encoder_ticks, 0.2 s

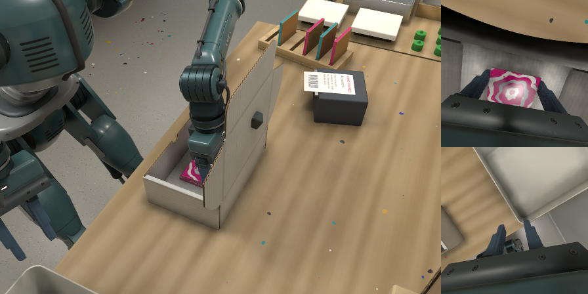R joints 114 81 -95 128 -92 94 -119, 381 -343 142, 29 -8 -95, -26 -97 0, 36. L joints 99 11 -105 86 89 -76 79, 498 -2 25, 18 1 -98, 7 -100 0, 90. Torso joints 294. Base. Camera 776 -486 660, -35 61 -71, 87 50 0
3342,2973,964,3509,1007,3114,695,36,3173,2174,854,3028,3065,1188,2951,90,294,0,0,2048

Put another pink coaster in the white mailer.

3342,2972,964,3509,1007,3114,695,36,3172,2175,853,3028,3065,1189,2952,109,294,0,0,2048
